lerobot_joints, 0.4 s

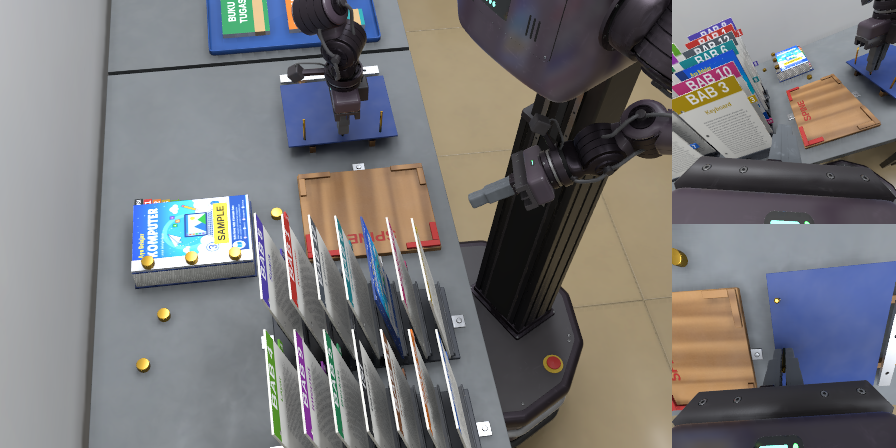R joints 65 75 -124 125 -40 -35 -27, 212 -282 69, 0 0 -100, -46 -89 0, 5. L joints -55 44 -51 130 37 1 150, 183 55 173, 75 -43 -51, -63 -69 -36, 0. Torso joints 878. Base. Camera 852 582 1252, -34 -47 -82, -81 58 0
{"right_j1.pos": 65.3, "right_j2.pos": 75.2, "right_j3.pos": -124.0, "right_j4.pos": 125.1, "right_j5.pos": -39.9, "right_j6.pos": -34.8, "right_j7.pos": -27.3, "right_grip.pos": 4, "left_j1.pos": -55.1, "left_j2.pos": 44.2, "left_j3.pos": -51.1, "left_j4.pos": 130.1, "left_j5.pos": 37.2, "left_j6.pos": 1.5, "left_j7.pos": 149.9, "left_grip.pos": 0, "t1.pos": 878.4, "forward.pos": 0.0, "left.pos": 0.0, "turn_left.pos": 0.0}

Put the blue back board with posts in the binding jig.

{"right_j1.pos": 66.2, "right_j2.pos": 76.4, "right_j3.pos": -123.3, "right_j4.pos": 126.8, "right_j5.pos": -42.2, "right_j6.pos": -34.9, "right_j7.pos": -26.3, "right_grip.pos": 0, "left_j1.pos": -55.1, "left_j2.pos": 44.2, "left_j3.pos": -51.0, "left_j4.pos": 130.1, "left_j5.pos": 37.2, "left_j6.pos": 1.4, "left_j7.pos": 149.9, "left_grip.pos": 0, "t1.pos": 878.5, "forward.pos": -0.1, "left.pos": 0.1, "turn_left.pos": 0.0}
